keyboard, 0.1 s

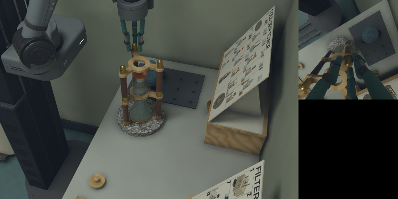R -53 772 1030, 1 100 3, 6 -3 100, 32. Camera 1852, 0 72 70, 100 0 0

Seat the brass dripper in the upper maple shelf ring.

> r14
